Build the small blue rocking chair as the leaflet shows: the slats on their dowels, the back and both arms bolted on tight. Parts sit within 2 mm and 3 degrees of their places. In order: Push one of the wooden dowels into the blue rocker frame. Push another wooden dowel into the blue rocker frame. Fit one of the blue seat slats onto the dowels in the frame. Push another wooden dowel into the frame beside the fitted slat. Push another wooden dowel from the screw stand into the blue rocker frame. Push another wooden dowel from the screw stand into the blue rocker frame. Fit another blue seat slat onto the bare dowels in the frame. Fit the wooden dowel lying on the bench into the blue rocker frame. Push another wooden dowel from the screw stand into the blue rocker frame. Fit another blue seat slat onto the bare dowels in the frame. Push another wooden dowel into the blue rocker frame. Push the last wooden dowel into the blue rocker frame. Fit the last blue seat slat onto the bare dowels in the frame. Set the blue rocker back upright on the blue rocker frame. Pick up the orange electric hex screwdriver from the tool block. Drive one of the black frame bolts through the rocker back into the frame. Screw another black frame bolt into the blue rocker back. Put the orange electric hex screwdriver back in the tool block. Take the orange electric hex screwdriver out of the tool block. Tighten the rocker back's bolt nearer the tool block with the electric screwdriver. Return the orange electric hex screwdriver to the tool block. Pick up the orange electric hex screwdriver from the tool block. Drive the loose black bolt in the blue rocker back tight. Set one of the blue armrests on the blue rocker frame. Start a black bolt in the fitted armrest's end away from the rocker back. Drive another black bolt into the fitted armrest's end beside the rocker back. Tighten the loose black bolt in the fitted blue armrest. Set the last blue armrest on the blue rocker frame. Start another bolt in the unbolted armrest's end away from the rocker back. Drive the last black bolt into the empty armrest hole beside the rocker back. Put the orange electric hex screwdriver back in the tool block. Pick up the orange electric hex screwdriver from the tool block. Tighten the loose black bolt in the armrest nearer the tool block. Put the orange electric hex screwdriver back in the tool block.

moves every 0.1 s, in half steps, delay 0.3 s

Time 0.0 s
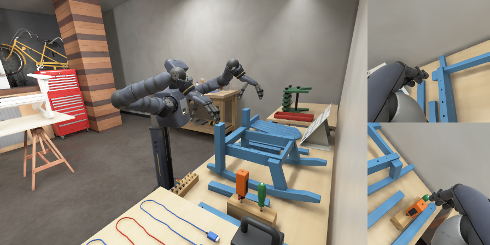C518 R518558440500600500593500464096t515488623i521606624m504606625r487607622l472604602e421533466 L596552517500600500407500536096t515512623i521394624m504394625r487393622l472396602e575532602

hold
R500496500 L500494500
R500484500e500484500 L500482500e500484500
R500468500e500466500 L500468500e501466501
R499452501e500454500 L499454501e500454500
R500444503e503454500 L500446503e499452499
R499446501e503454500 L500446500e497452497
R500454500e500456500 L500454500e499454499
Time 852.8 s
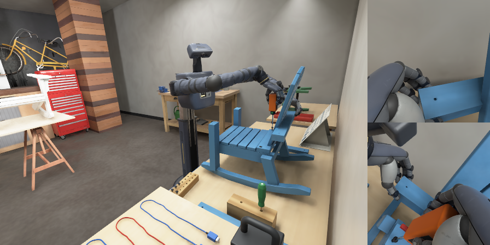C518 R636564523501600500583499444036t518520624i520571625m504570625r488568622l472567609e541527504 L664583523463576447418500557044t515483624i521425625m504424626r488432622l472429609e656531641

Lr501502500
hold
hold
Lr500499500
hold
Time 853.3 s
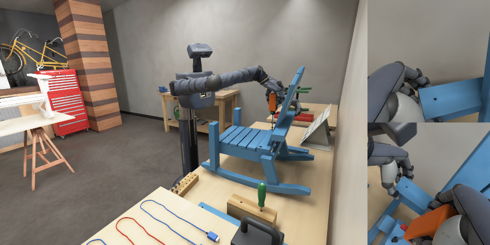C518 R636564523501600500583499444036t518520624i520571625m504570625r488568622l472567609e541527504 L664583523463576447418500557044t515483624i521425625m504424626r487432622l472429609e656531641

hold
Lr501501500
hold
hold
hold
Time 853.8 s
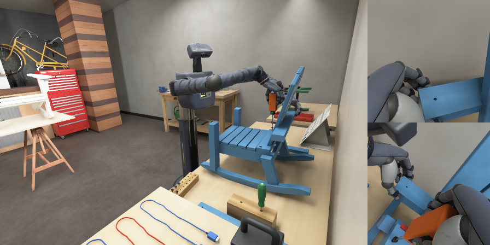C518 R636564523501600500583499444036t518520624i520571625m504570625r488568622l472567609e541527504 L664583523463576447418500557044t515483624i521425625m504424626r487432622l472429609e656531641

hold
hold
hold
hold
hold
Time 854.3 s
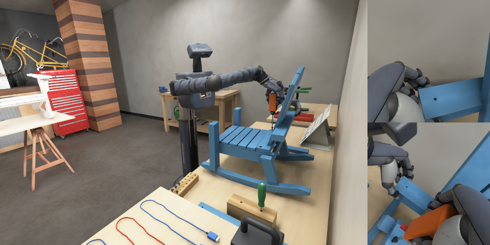C518 R636564523501600500583499444036t518520624i520571625m504570625r488568622l472567609e541527504 L664583523463576447418500557044t515483624i521425625m504424626r487432622l472429609e656531641

hold
hold
hold
hold
hold
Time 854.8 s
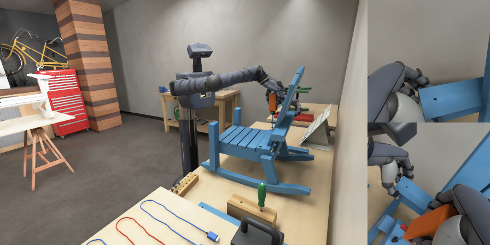C518 R636564523501600500583499444036t518520624i520571625m504570625r488568622l472567609e541527504 L664583523463576447418500557044t515483624i521425625m504424626r487432622l472429609e656531641

hold
hold
hold
hold
hold
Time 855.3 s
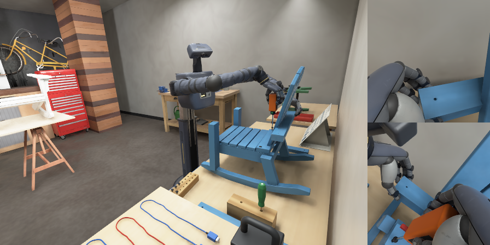C518 R636564523501600500583499444036t518520624i520571625m504570625r488568622l472567609e541527504 L664583523463576447418500557044t515483624i521425625m504424626r487432622l472429609e656531641

hold
hold
hold
hold
hold
